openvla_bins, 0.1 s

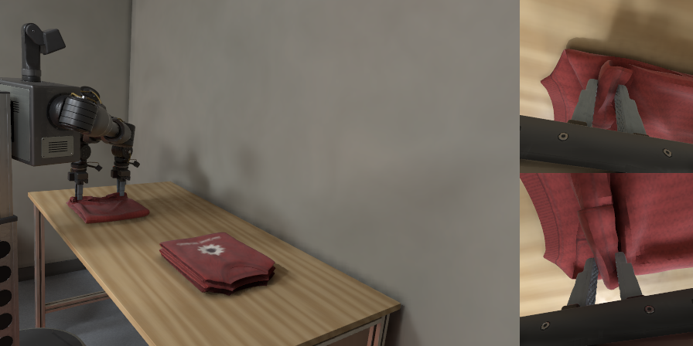R -819 105 2018, -10 97 22, 61 24 -76, 24. L -667 94 2138, -11 97 23, 61 24 -75, 24. Base. Camera 665, 10 -97 -22

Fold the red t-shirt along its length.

127 127 128 129 128 129 143 128 127 128 129 128 129 140 128 128 128
